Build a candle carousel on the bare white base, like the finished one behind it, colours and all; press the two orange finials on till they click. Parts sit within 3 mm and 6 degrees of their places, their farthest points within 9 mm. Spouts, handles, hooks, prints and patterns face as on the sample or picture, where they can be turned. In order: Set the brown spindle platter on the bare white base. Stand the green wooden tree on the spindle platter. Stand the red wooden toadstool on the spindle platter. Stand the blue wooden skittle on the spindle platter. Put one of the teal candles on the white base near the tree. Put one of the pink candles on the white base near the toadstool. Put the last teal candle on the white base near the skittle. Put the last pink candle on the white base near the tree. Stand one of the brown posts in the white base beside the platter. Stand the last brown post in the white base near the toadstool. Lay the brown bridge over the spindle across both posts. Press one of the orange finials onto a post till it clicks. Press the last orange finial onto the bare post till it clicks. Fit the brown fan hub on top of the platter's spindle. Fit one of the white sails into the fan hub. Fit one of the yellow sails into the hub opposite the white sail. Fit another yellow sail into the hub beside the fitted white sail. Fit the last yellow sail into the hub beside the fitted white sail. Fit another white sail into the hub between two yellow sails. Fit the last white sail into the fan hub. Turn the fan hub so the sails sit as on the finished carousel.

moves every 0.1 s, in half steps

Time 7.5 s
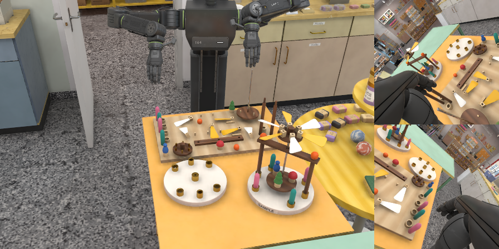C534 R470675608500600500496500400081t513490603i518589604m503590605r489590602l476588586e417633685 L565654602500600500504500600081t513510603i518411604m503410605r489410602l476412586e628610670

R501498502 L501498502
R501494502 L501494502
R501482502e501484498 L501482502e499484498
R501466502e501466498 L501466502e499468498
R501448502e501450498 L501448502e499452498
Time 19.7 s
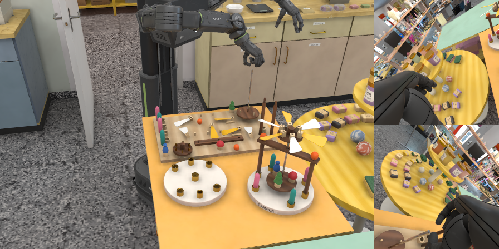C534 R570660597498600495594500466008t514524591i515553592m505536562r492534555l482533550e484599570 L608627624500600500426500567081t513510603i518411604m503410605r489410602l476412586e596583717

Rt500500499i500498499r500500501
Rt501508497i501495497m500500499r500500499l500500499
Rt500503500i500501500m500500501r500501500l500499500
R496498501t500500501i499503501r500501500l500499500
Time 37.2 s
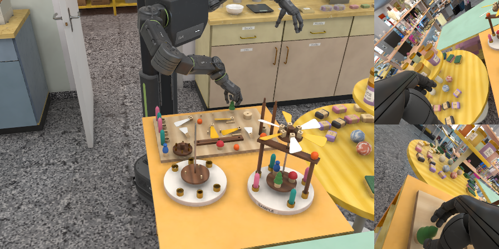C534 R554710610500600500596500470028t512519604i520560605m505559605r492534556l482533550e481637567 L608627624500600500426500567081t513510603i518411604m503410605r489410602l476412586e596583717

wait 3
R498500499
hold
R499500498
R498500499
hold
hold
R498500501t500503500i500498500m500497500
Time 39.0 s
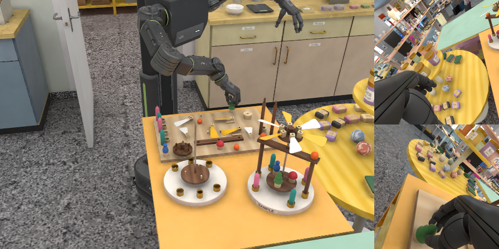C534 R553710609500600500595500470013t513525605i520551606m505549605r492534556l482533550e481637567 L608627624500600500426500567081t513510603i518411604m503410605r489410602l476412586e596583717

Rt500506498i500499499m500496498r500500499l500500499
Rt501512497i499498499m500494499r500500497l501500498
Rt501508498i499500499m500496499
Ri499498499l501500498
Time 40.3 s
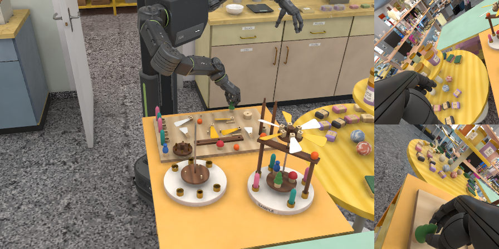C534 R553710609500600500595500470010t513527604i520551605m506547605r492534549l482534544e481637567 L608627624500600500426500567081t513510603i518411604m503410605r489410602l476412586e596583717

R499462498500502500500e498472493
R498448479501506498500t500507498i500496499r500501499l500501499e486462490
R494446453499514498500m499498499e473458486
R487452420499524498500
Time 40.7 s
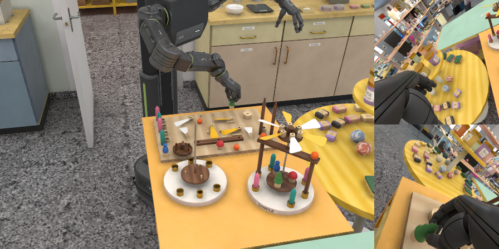C534 R553704606501600500595499468008t513528604i520552605m505546604r492535548l482535543e479632565 L608627624500600500426500567081t513510603i518411604m503410605r489410602l476412586e596583717

R476458392499534498500r499501499
R460466375499536498500
R445474369499534498500e402476488
R432480369497530497500e394476492
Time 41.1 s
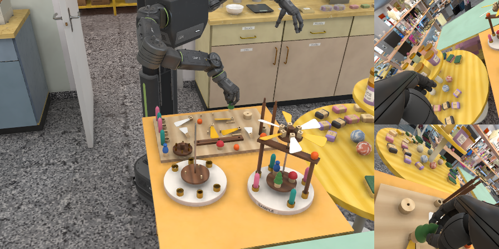C534 R548698588502600499587498451008t512528604i520552605m505546604r491536547l482535543e466628562 L608627624500600500426500567081t513510603i518411604m503410605r489410602l476412586e596583717

R423486373497528497500e392482500
R418488376496528499500t501508498i499494498m500497498e397486505
R417488378496530499500t501509498i498493498e400488510
R417488378496530499500e409492514
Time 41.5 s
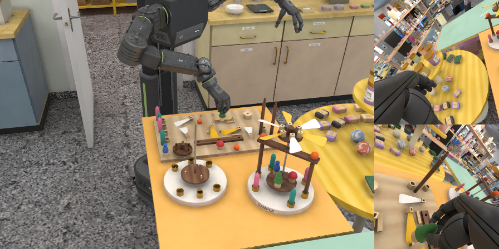C534 R536696567503600498578496438007t512528604i520552605m505545604r491536547l482535543e448625563 L608627624500600500426500567081t513510603i518411604m503410605r489410602l476412586e596583717

R419488378497530497500t501509497e414494518
R417488378497530497500t501510497i499492498m500497499e422494520
R417488378497530497500e435492519
R417488378496530499500
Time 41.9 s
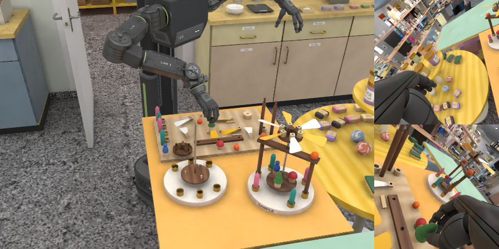C534 R523694547504600496567494426007t512529604i520552605m505545604r491536547l482535543e435624566 L608627624500600500426500567081t513510603i518411604m503410605r489410602l476412586e596583717

R419488378496530499500
R419486378496532499500
R419488378496532499500
R422488377496530499500
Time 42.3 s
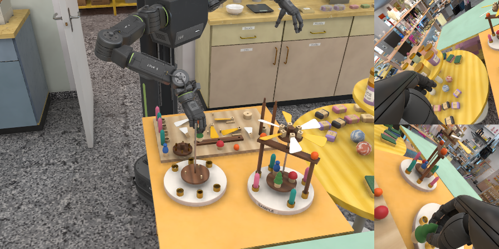C534 R510693527504600494553493415007t512529604i520551606m505545604r491536547l482535543e427624569 L608627624500600500426500567081t513510603i518411604m503410605r489410602l476412586e596583716

R425488374496526499500
R440488370497524497500
R455490368496520499500e538494481
R479500380498514499500
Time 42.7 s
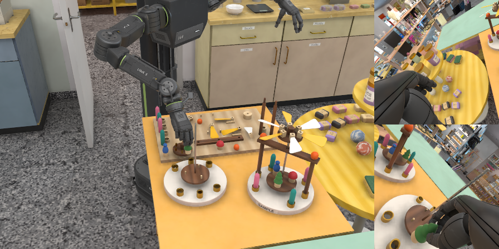C534 R499692506504600493541492409007t512529604i520551606m505545604r491536547l482535543e428624568 L608627624500600500426500567081t513510603i518411604m503410605r489410602l476412586e596583716

R496510399
R506524431
R507534460
R504528485
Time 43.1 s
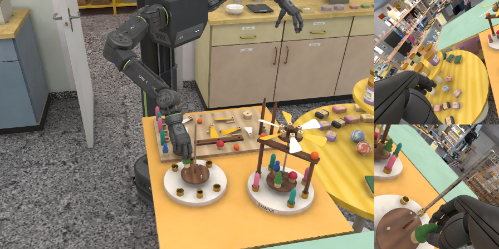C534 R499695492504600493538492408007t512529604i520551606m505545604r491536547l482535543e437624565 L608627624500600500426500567081t513510603i518411604m503410605r489410602l476412586e596583717

hold
Rt501506498i498493497m501500500
hold
R501498502
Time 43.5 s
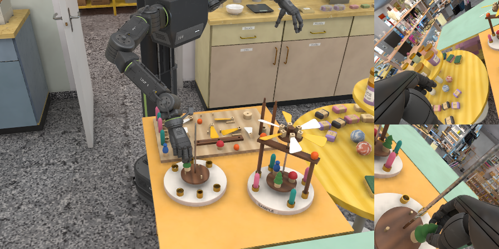C534 R499697491504600492538491408008t512528604i520551605m505545604r491536547l482535543e439625565 L608627624500600500426500567081t513510603i518411604m503410605r489410602l476412586e596583717

Ri499494498
R499498502497500503500
R499498504494500509500
R497498503492500512500
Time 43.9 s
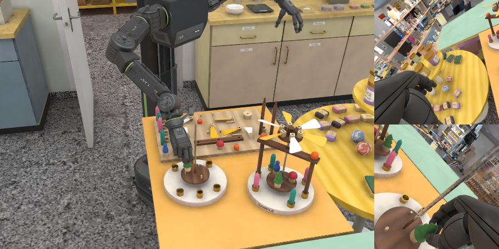C534 R499697491502600491538491408008t512528604i520551605m506545604r491536547l482535543e439625565 L608627624500600500426500567081t513510603i518411604m503410605r489410602l476412586e596583717

R497496503492498514500t502508498
R499496504494498513500m499499500
R499496504i499493498
hold
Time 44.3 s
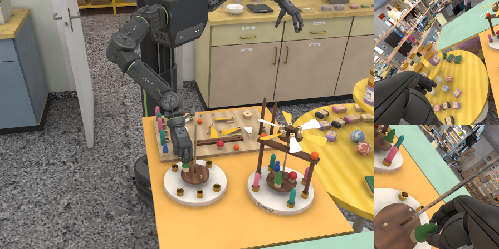C534 R499697491495599487539490409008t513528604i520551605m505545604r491536547l482535543e440625564 L608627624500600500426500567081t513510603i518411604m503410605r489410602l476412586e596583717

Rt501506499i499494498
hold
hold
hold
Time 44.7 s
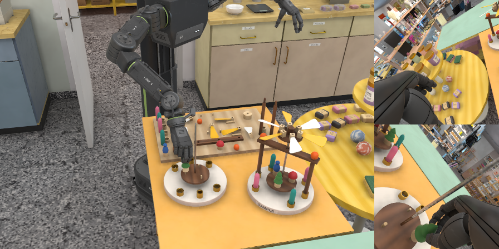C534 R498697491495599487539490409008t512528605i520551605m505545604r491536547l482535543e440625564 L608627624500600500426500567081t513510603i518411604m503410605r489410602l476412586e596583717

hold
R501496504
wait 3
R499498504t502509497i499493498
R496502505503500497500t502511496i499492497m500498499
R493504504508500494500
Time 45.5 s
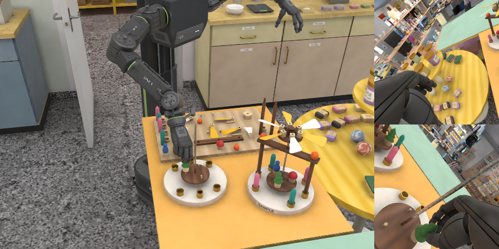C534 R499697491495599488539491409007t513529604i520551605m505545604r491536547l482535543e440625564 L608627624500600500426500567081t513510603i518411604m503410605r489410602l476412586e596583717

R493504504508502492500t502511497i498490497m500497499
R493502502
R496502501503500497500
R498502499
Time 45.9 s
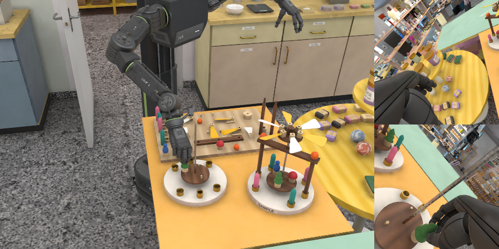C534 R498698491498600491539493408006t512529604i520551605m505543604r491536547l482535543e439625565 L608627624500600500426500567081t513510603i518411604m503410605r489410602l476412586e596583717

R498502499501500498500
R500504500501500498500
R498504501
R498506501501500496500
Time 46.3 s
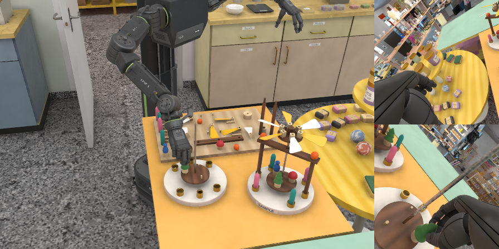C534 R498699491499600492539493408006t512529604i520551605m505543604r491536547l482535543e440626564 L608627624500600500426500567081t513510603i518411604m503410605r489410602l476412586e596583717

R497508503
R497510503501500496500
R499512504t502512496
R499516504501500498500t502514495i498489496
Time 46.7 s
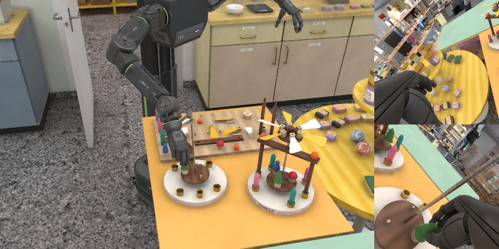C534 R497700491501600492538493408006t512529604i520551605m505543604r491536547l482535543e440626565 L608627624500600500426500567081t513510603i518411604m503410605r489410602l476412586e596583717

R499518502t502515495i498488496m500497499
R499518502t502515494i498487495
R499516502500500500500
Rm500499499
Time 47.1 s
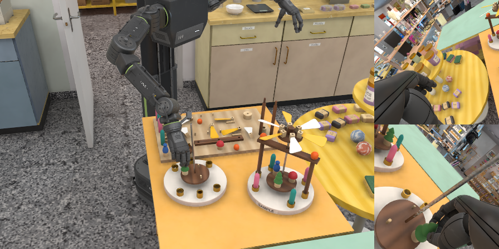C534 R497701491502600492538492408004t512530604i519551605m505541603r491536547l482535543e440627564 L608627624500600500426500567081t513510603i518411604m503410605r489410602l476412586e596583716

Ri499489496
hold
R499508504
Rt503512496i497487495
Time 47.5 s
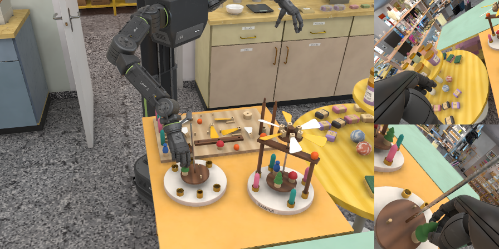C534 R497702491502600492538492408003t511532603i521552605m505542603r491536547l482535543e440627564 L608627624500600500426500567081t513510603i518411604m503410605r489410602l476412586e596583716

R499510504498500499500t504518493i496481492m500497498
R497512503495500496500t504519492m500496498
R496516505493500494500t505520492i497481492
R496518505491500494500m500497499
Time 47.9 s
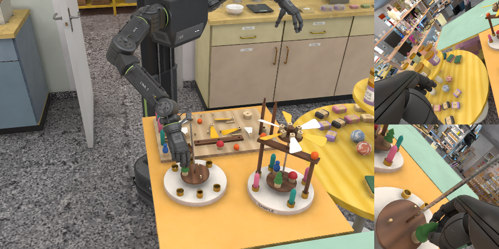C534 R497702491504599490538489408002t511531603i520552605m505541602r491536547l482535543e439628565 L608627625500600500426500567081t513510603i518411604m503410605r489410602l476412586e596583716

R497520503493500494500m500498500
Rt505519492i497484494m500499500
R499516502499500498500t504519492i498487496m500495497
R499512502t504518492m500496497
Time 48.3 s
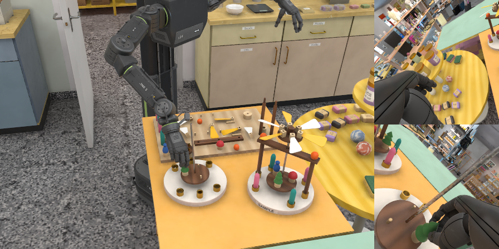C534 R497703491507599487537485408002t511532603i520552605m505540603r491536547l482535543e438629565 L608627625500600500426500567081t513510603i518411604m503410605r489410602l476412586e597583716

R499506502t504517493i498488496m500496498
R499504502t503516494m499497499
Rt503514494i497488496m499498499
Rt503514495
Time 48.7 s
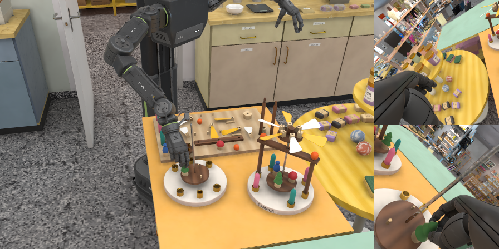C534 R497702491508599487537485408002t511532603i521553606m505540603r491536547l482535543e437629565 L608627624500600500426500567081t513510603i518411604m503410605r489410602l476412586e596583716

Rt504513495i498489496
hold
Rt504514495
R501506502
R501510502t504515494i497488496m500497498
R501514502
R501518502498500499500
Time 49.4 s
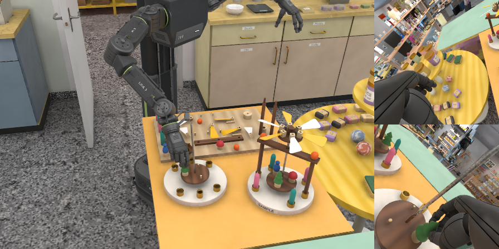C534 R497703491508599486537485408002t511532603i520553605m504540602r491536547l482535543e437629565 L608627624500600500426500567081t513510603i518411604m503410605r489410602l476412586e596583716

R500522500t504516493i498487496
R500526500i498486496e513506497
R500528500t504516493i498486496m500496498
R500526500
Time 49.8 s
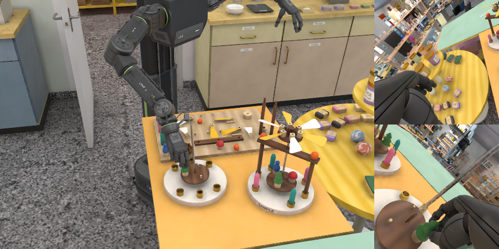C534 R497703491509598485537483409001t511533602i521554606m504540602r491536547l482535543e438629565 L608627625500600500426500567081t513510603i518411604m503410605r489410602l476412586e597583716

R501522498
R501516498
R500512500
R500508500
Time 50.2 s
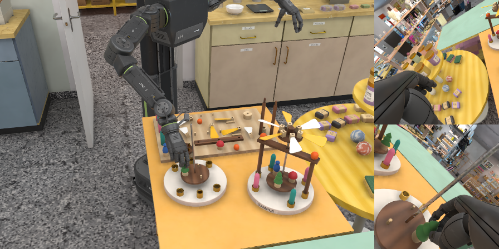C534 R497703491509599485537483409001t511533602i521554606m504540602r491536547l482535543e438629565 L608627625500600500426500567081t513510603i518411604m503410605r489410602l476412586e597583716

R500506500
Rt504515494i497487496m500497498
hold
Rt504514495i497488496m500498499
Rt504513495
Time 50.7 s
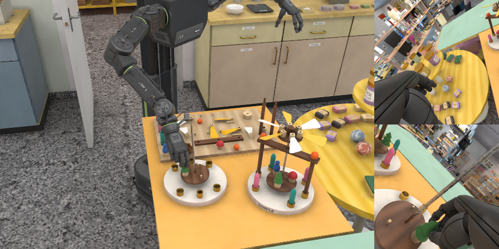C534 R497703491508599485537483409001t511533603i521553606m504540602r491536547l482535543e437628565 L608627624500600500426500567081t513510603i518411604m503410605r489410602l476412586e596583716

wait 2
R499512502500500500500
R499516502
R499520502
R501524502500500500500
